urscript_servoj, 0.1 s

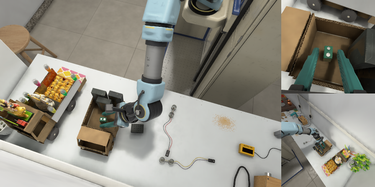R joints 24 55 23 85 -80 58 -58, 801 -388 94, 14 -67 -73, -98 -21 0, 38. Torso joints 630. Camera 965 -192 816, -40 -12 -91, -30 95 1
servoj([0.4123, 0.9516, 0.4092, 1.4793, -1.3921, 1.0198, -1.0169])
rq_move(133)
set_torso([0.630])

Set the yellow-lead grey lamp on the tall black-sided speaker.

servoj([0.4014, 0.8764, 0.4314, 1.5055, -1.3386, 1.0563, -1.0566])
